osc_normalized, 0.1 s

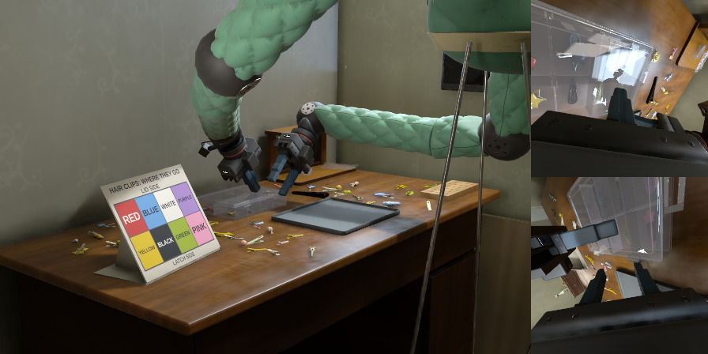R 661 -423 66, 14 69 -71, -15 -69 -71, 50. L 729 -424 53, -11 -57 -82, -17 -80 58, 0. Base. Camera -112 1153 450, 45 -87 -20, -89 -46 0

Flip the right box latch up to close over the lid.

[0.008, -0.004, 0.000, 0.000, 0.000, 0.000, 0.10, 0.000, 0.000, 0.000, 0.000, 0.000, 0.000, 1.00, 0.000, 0.000, 0.000]
